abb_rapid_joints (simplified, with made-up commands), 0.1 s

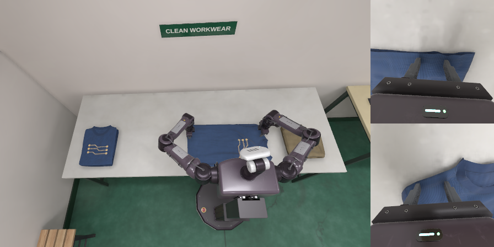R joints 85 49 -112 85 -64 -1 36, 501 -299 22, 0 0 -100, -100 0 0, 56. L joints 82 51 -106 85 -66 -4 35, 499 302 22, 0 0 -100, 100 0 0, 54. Torso joints 757. Base. Camera -144 279 1554, 44 3 -90, -1 -100 -4
T_ROB_R: MoveAbsJ [85.1,48.9,-111.8,84.9,-64.1,-0.9,36.3], v10, fine, tool0;
T_ROB_R: g_MoveTo 55.8;
T_ROB_L: MoveAbsJ [81.5,50.6,-106.3,85.2,-66.3,-3.7,34.9], v10, fine, tool0;
T_ROB_L: g_MoveTo 54.4;
Set_torso [756.7];
Set_base [0.0,0.0,0.0];

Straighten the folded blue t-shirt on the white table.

T_ROB_R: MoveAbsJ [85.0,48.8,-111.9,84.6,-64.0,-0.9,36.1], v20, fine, tool0;
T_ROB_L: MoveAbsJ [81.2,50.4,-106.4,84.9,-66.0,-3.8,34.8], v20, fine, tool0;
